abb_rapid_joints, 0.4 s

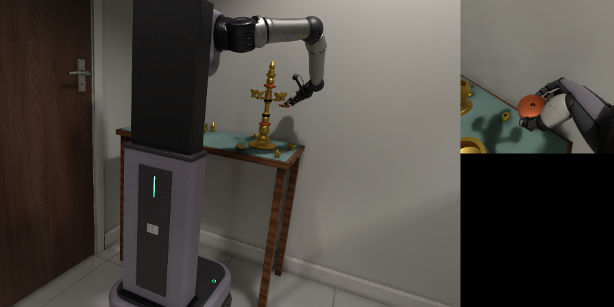R joints 113 44 15 74 41 -40 -62, 571 -230 961, -9 70 -71, 99 13 0, 33, tips 12 8 104, 12 70 105, 5 38 53, -8 36 47. Torso joints 841. Base. Camera -953 -560 1089, 90 35 -25, 38 -92 10
MoveAbsJ [113.3,44.4,15.3,74.1,40.8,-40.2,-62.0], vmax, fine, tool0;
g_MoveTo 33.0;
Set_thumb [12.4,8.5,104.5];
Set_index [12.0,70.3,105.3];
Set_middle [5.2,37.9,53.0];
Set_ring [-8.2,35.7,47.3];
Set_torso [840.7];
Set_base [0.0,0.0,0.0];

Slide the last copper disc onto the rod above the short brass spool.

MoveAbsJ [135.4,39.1,10.0,91.6,39.4,-31.5,-51.1], vmax, fine, tool0;
g_MoveTo 17.8;
Set_thumb [14.3,24.6,102.5];
Set_index [14.4,54.3,103.5];
Set_middle [5.2,38.0,52.9];
Set_ring [-8.2,34.9,48.0];
Set_base [-0.1,0.1,0.0];
